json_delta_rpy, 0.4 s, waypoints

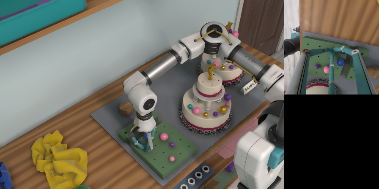R 420 173 84, 0 0 -100, 95 -32 0, 16, tips 0 -13 200, 12 7 200, -13 8 200. Camera -177 645 1158, 56 -44 -71, -65 -76 -4

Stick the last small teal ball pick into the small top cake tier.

{"arm": {"position": {"x": -15.6, "y": -114.5, "z": 97.4}, "grip": 0.00, "thumb": {"thumb_x": 0.0, "thumb_y": 5.3, "thumb_z": -1.6}, "index": {"index_x": -6.4, "index_y": -3.8, "index_z": -2.5}, "middle": {"middle_x": 6.5, "middle_y": -3.7, "middle_z": -1.9}}}
